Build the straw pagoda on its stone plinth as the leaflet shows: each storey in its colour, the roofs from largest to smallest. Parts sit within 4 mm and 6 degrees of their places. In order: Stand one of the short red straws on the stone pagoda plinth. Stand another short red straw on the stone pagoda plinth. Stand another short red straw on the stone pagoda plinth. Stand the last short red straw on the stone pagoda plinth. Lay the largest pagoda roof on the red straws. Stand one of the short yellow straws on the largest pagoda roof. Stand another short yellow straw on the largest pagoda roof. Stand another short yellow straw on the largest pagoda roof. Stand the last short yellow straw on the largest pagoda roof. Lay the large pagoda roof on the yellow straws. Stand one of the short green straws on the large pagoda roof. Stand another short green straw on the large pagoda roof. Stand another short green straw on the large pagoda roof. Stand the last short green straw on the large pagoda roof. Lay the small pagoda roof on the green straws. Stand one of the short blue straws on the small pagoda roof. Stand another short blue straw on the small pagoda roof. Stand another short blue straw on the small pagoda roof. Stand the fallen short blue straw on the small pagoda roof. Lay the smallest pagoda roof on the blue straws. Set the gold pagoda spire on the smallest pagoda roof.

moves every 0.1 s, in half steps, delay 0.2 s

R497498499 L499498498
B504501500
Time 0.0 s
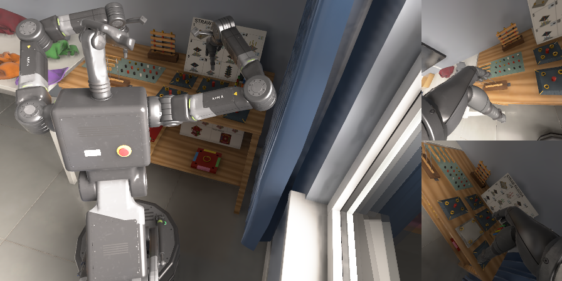C545 R509672546500600500483500599096t515488623i521606624m504606625r487607622l472604602e547646455 L415678568500600500517500401096t515512623i521394624m504394625r487393622l472396602e344646520

B516505500
B531510500
R493500509 L491504510 B544514500
B552517500
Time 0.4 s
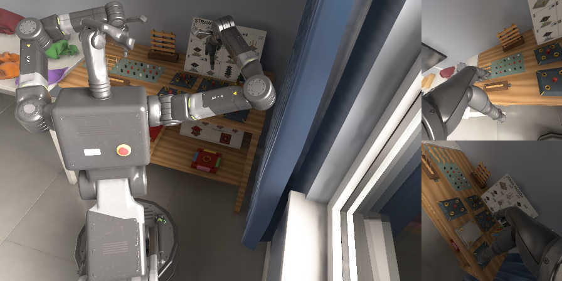C545 R508672549500600501483499599096t515488623i521606624m504606625r487607622l472604602e546646458 L414677570500600501517501401096t515512623i521394624m504394625r487393622l472396602e343646522

B554518500
B551517500
B542513500
B529509500
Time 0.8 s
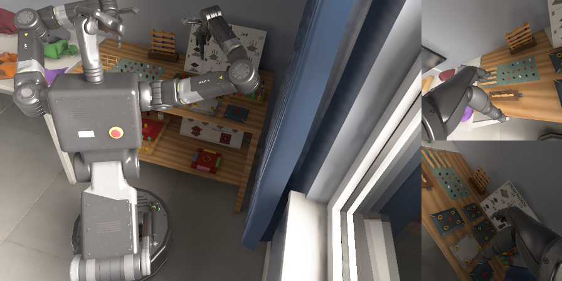C545 R496673571500600500483500599096t515488623i521606624m504606625r487607622l472604602e536646477 L402679593500600500517499401096t515512623i521394624m504394625r487393622l472396602e333646541

B514504500
hold
hold
hold
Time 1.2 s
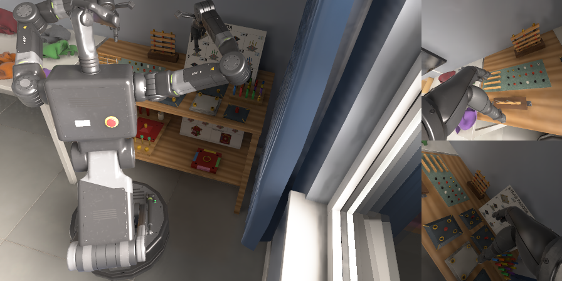C545 R491673581500600499483501599096t515488623i521606624m504606625r487607622l472604602e529646488 L397678602500600499517499401096t515512623i521394624m504394625r487393622l472396602e327645554

hold
hold
hold
hold
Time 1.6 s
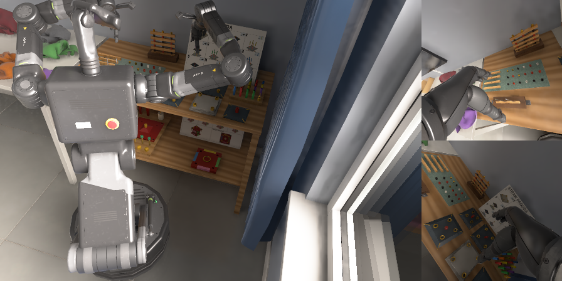C545 R492673580500600500483500599096t515488623i521606624m504606625r487607622l472604602e530646489 L397678601500600500517500401096t515512623i521394624m504394625r487393622l472396602e327646553

hold
hold
hold
hold
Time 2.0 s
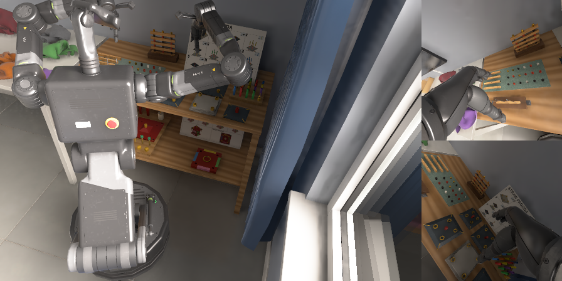C545 R492673580500600500483500599096t515488623i521606624m504606625r487607622l472604602e529646489 L397678601500600500517500401096t515512623i521394624m504394625r487393622l472396602e327646553

Ri498500500m500487500r500495501
Ri496500500m500461491r500472499l501485506
Ri495500500m501444468r501440477l505454502
Rm502454454r502442452l507437477
Ri498500500m502477460r505467448l506453454
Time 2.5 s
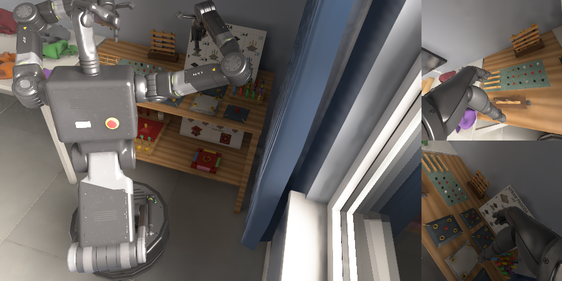C545 R492673580500600500483500599089t515488623i518605624m504578621r487587622l473595607e529646489 L397678602500600500517500401096t515512623i521394624m504394625r487393622l472396602e327646553

Rm501494479r502492471l504483460
Rr500500489l500499479
Rl501500496
R504500499t500504501i500496501r500500497l501500496
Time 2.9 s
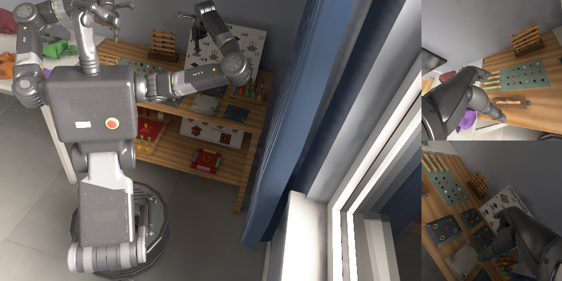C545 R492673580500600500483500599072t515488623i516605624m506543575r490540570l478539565e530646489 L397678602500600500517500401096t515512623i521394624m504394625r487393622l472396602e327646553

R515508499500498500500t500510501i500490501r500500498
R530518501500496500500t500511501i500488501
R548530503500494500500t500513500i500487500
R562538505500492500500t500512500i500487500
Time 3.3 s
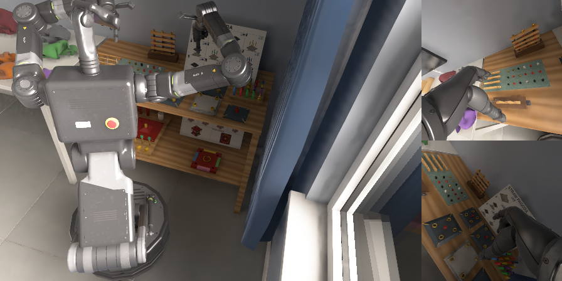C545 R494674580500600500482500598061t515495624i516598625m506543575r490540566l479539560e530647489 L397678602500600500517500401096t515512623i521394624m504394625r487393622l472396602e327646553

R573546507500490500500t500513500i500487500
R579550506499488498500t500514500i500487500
R582554508501488497500t500512500i500493500
R582554508502486499500t500508500i500495500
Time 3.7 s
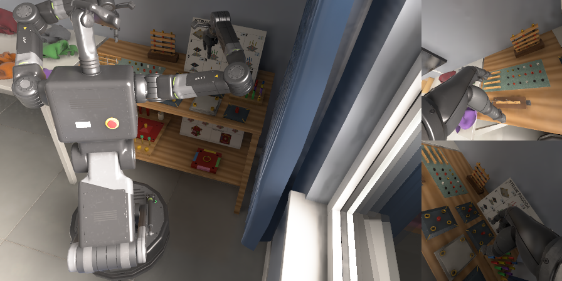C545 R508683582499600500476500597037t515510624i516581625m506543575r490540566l479539560e532654486 L397678602500600500517500401096t515512623i521394624m504394625r487393622l472396602e327646553

R582556508500486500500t500502500i500497500
R581558506499486498500t500502500
R579558506501484497500t500503499i500495499m500500499
R577558507501484497500t499500500i499500500m500501500
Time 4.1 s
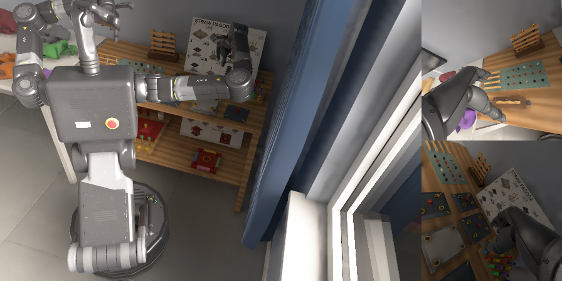C545 R525695584499600500466500594025t515519624i516574625m506543574r490540566l479539560e534660486 L397678601500600500517500401096t515512623i521394624m504394625r487393622l472396602e327646553

R577562507500486500500t500504500i500496500
R575564506500488500500t500499501i500501501
R568562504499488498500
R557558504501490497500
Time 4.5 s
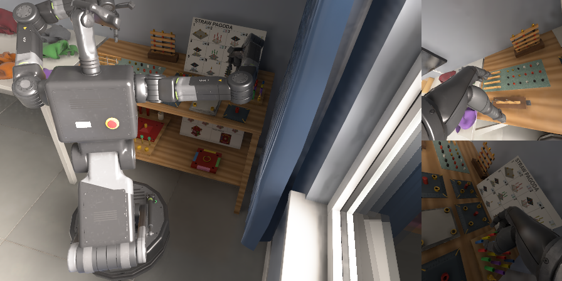C545 R542709585499600500457500590021t515522624i515572625m506544574r490540566l479539560e536666490 L397678602500600500517500401096t515512623i521394624m504394625r487393622l472396602e326646553

R542552503501492497500m500499500
R527544503
R513532500500498500500
R504518499
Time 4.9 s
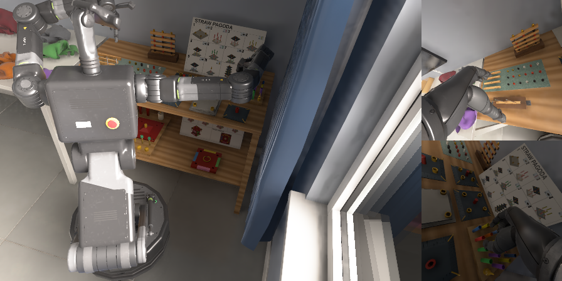C545 R554721587500600500451500587023t515520625i516573626m506544574r490540566l479539560e537670496 L397678602500600500517500401096t515512623i521394624m504394625r487393622l472396602e326646553

R499506498
hold
hold
hold
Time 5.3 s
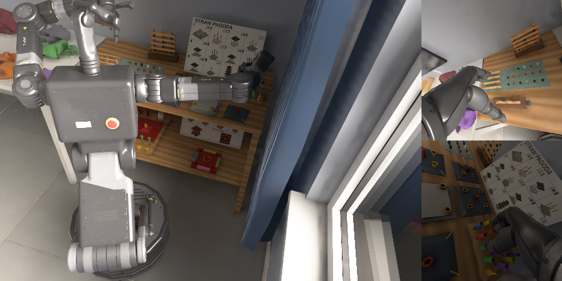C545 R555725587500600500450500587023t515520625i516573626m506543574r490540566l479539560e537671498 L397678602500600500517500401096t515512623i521394624m504394625r487393622l472396602e326646553

hold
hold
R497494497
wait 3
R497518499t500506500i499495500
R496540500t500507500i499494500
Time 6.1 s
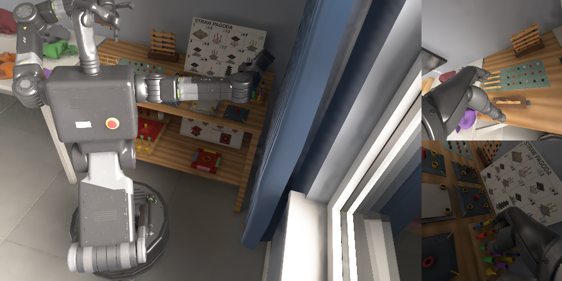C545 R555725587500600500450500587023t515520625i516573626m506543574r490540566l479539560e537671498 L397678602500600500517500401096t515512623i521394624m504394625r487393622l472396602e326646553

R496540500i500494500
R497526499t500506500i500493500
Rt500506500i501493500
R499502496t500505500i501493500
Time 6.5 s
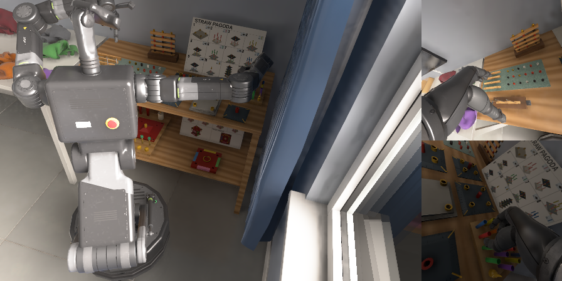C545 R554731587500600500450500587014t515526625i515568626m506543574r490540566l479539560e537672498 L397678602500600500517500401096t515512623i521394624m504394625r487393622l472396602e326646553

Rt500506499i501493499
Rt500506500i501493500
Rt500505500i500494500
Rt500502499i500497499
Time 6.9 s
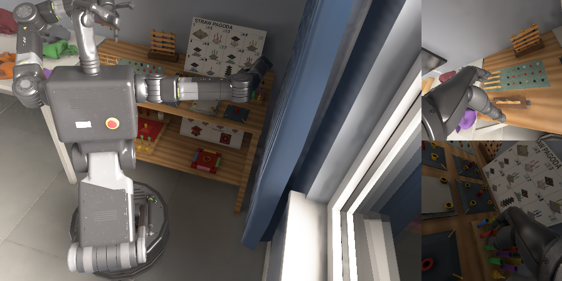C545 R554733587500600500450500587004t515533625i516559626m506543574r490540566l479539560e537672498 L397678602500600500517500401096t515512623i521394624m504394625r487393622l472396602e326646553

R497494499t501507497i501493497m500500498r500501498l500500498
R497480499m500500497r500500497
R497462497500498500500t501510497i501491497m500500497r500500497l501500497
R488442492499494498500m500500497r500500497
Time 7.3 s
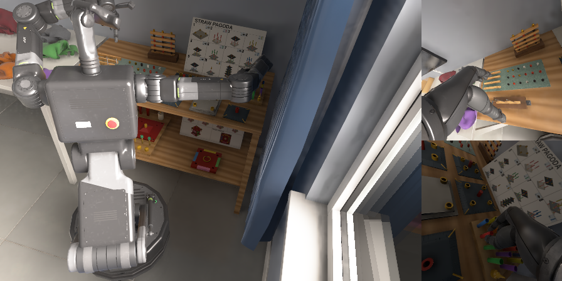C545 R554733587500600500450500587001t515534625i516557626m506543574r490540565l479539559e537672498 L397678602500600500517500401096t515512623i521394624m504394625r487393622l472396602e326646553

R474430486500490500500m500500497r500500497l501501497
R448430475500486500500t501509498m500500497r500500497
R425438464500482500500
R407452458500476500500m500500497r500501498l500500498
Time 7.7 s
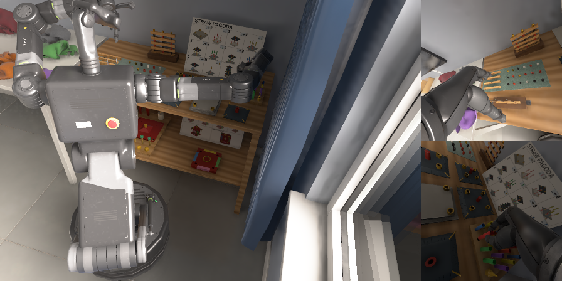C545 R552723586500600500447500585000t515535624i516557626m506543570r490540562l479539556e537670496 L397678602500600500517500401096t515512623i521394624m504394625r487393622l472396602e326646553

R399464455500474500500
R397478453501474502500
R397486453501474502500m500501498r499501499l500501499
R394494452499474503500
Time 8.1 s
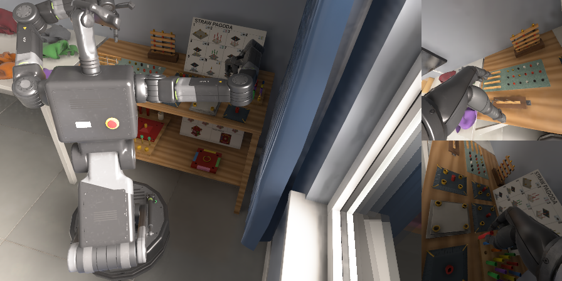C545 R534712578501600500434500575000t515535625i516557626m506544567r491541559l479540553e535666487 L397678601500600500517500401096t515512623i521394624m504394625r487393622l472396602e326646553

R394500452499474503500
R398510455501476502500
R403520458500478500500
R420528464498482501500
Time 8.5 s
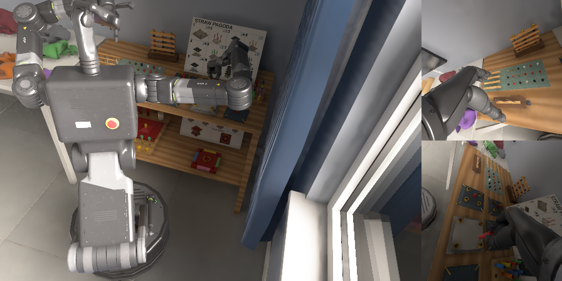C545 R513711568500600500422500562001t515535625i516557626m506545565r490542558l479541552e533665479 L397678601500600500517500401096t515512623i521394624m504394625r487393622l472396602e327646553

R443534473499488503500
R466532485501494502500
R485526493501496502500
R495514498500498500500
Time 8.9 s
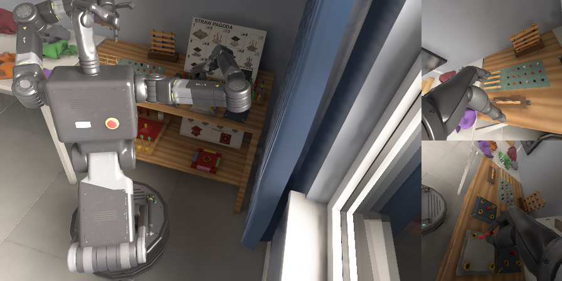C545 R496717560500600500414500551001t515535625i516557626m506545565r490542558l479541552e532664475 L397678601500600500517500401096t515512623i521394624m504394625r487393622l472396602e327646553

hold
hold
hold
R498510501
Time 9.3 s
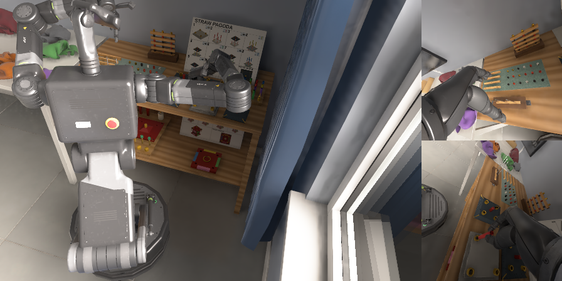C545 R495721560500600500413500550001t515535625i516557626m506545565r490542558l479541552e532664476 L397678601500600500517500401096t515512623i521394624m504394625r487393622l472396602e327646553

R496520501
R496522500
R497518499
R497514499
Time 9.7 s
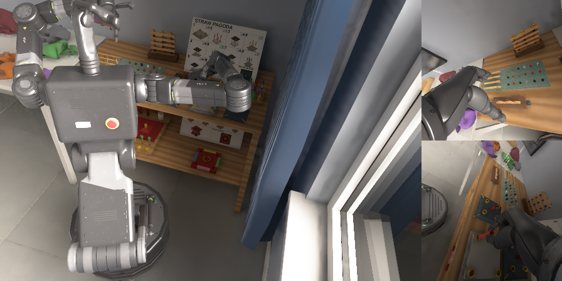C545 R494724560500600500413500550001t515535625i516557626m506545565r490542558l479541552e533665476 L397678601500600500517500401096t515512623i521394624m504394625r487393622l472396602e327646553

R497510499
R499506498
hold
hold
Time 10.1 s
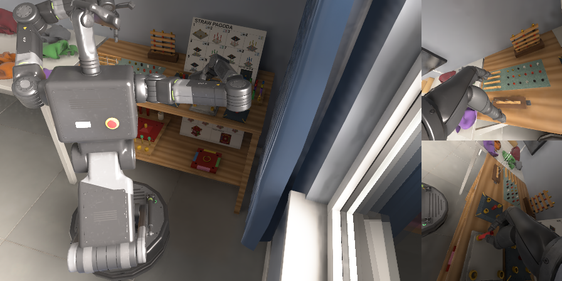C545 R494727560500600500413500550001t515535625i516557626m506545565r490542558l479541552e533665477 L397678601500600500517500401096t515512623i521394624m504394625r487393622l472396602e327646553

R497496499
R497498499t500507498i501493498r500501499
R497504499t500502499i500498499r500500499
R499508498t500499500i500501500r500499500
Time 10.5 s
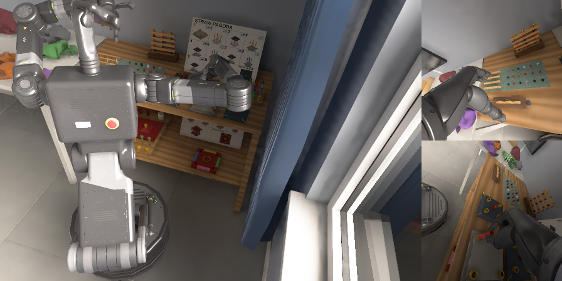C545 R494727560500600500413500550001t515535625i516557626m506545565r490542558l479541552e533665477 L397678601500600500517500401096t515512623i521394624m504394625r487393622l472396602e327646553

R499506498t500499500i500501500r500500501
R497500499t501498500i500502500
R497484499t501498500i500502500
R500466500t500495500i499506500m500500501r500500501l500500501
